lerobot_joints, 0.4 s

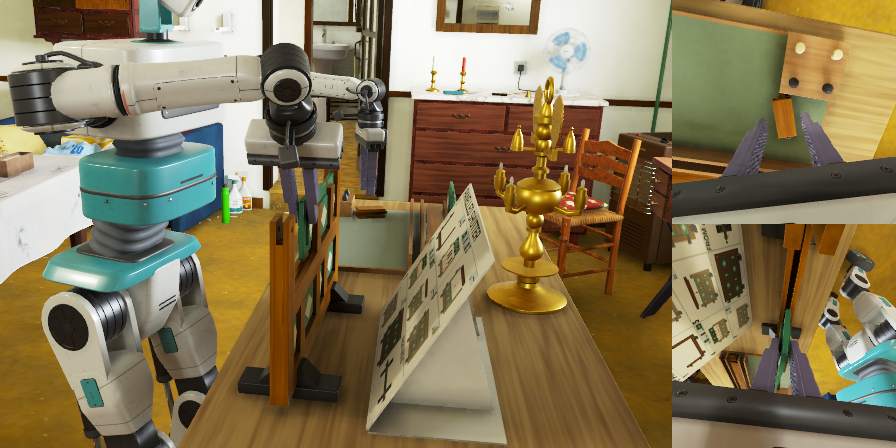R joints 102 54 -94 80 -53 89 104, 489 -233 248, -12 52 -85, -97 -23 0, 17. L joints 116 101 -119 101 -95 88 -145, 319 562 92, 0 0 -100, -55 84 0, 52. Torso joints 386. Base. Camera 914 -1184 546, -35 89 -29, 93 37 3
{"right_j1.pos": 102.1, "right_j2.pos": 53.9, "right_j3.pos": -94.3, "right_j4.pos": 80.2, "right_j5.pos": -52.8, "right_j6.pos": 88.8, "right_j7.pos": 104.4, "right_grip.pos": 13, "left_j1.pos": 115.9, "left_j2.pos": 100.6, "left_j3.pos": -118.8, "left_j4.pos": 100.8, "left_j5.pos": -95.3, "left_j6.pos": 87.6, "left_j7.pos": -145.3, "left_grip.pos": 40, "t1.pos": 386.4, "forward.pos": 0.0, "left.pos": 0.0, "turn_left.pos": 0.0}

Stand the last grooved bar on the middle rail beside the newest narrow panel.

{"right_j1.pos": 102.5, "right_j2.pos": 53.4, "right_j3.pos": -95.3, "right_j4.pos": 80.2, "right_j5.pos": -53.1, "right_j6.pos": 88.4, "right_j7.pos": 104.7, "right_grip.pos": 0, "left_j1.pos": 115.2, "left_j2.pos": 100.7, "left_j3.pos": -119.4, "left_j4.pos": 100.8, "left_j5.pos": -95.4, "left_j6.pos": 86.4, "left_j7.pos": -145.3, "left_grip.pos": 40, "t1.pos": 386.4, "forward.pos": 0.0, "left.pos": 0.1, "turn_left.pos": 0.0}
